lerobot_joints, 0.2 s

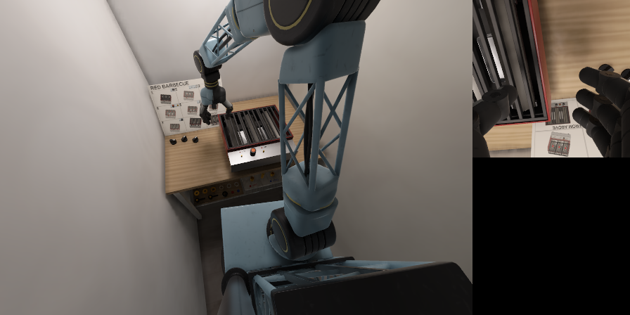R joints -9 23 15 105 -8 53 -59, 639 217 216, 0 -2 -100, 6 100 -2, 76, tips 0 -56 176, 30 43 178, 0 43 179, -30 42 178. Torso joints 496. Base. Camera 9 195 794, 53 -7 -84, -13 -99 0
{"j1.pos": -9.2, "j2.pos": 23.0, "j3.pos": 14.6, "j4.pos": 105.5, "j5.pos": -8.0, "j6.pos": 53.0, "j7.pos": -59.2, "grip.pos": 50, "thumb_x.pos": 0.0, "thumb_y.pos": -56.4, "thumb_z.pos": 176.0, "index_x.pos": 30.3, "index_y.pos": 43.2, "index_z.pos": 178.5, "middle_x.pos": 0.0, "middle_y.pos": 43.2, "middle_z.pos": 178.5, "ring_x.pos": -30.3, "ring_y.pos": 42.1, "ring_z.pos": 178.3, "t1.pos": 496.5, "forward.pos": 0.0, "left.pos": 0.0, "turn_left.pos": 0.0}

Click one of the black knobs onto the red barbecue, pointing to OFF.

{"j1.pos": -11.8, "j2.pos": 24.0, "j3.pos": 13.7, "j4.pos": 104.1, "j5.pos": -7.9, "j6.pos": 52.9, "j7.pos": -52.6, "grip.pos": 37, "thumb_x.pos": 0.0, "thumb_y.pos": -46.4, "thumb_z.pos": 176.1, "index_x.pos": 30.3, "index_y.pos": 31.1, "index_z.pos": 178.5, "middle_x.pos": 0.0, "middle_y.pos": 31.1, "middle_z.pos": 178.5, "ring_x.pos": -30.3, "ring_y.pos": 31.1, "ring_z.pos": 178.3, "t1.pos": 496.5, "forward.pos": 0.0, "left.pos": 0.0, "turn_left.pos": 0.0}
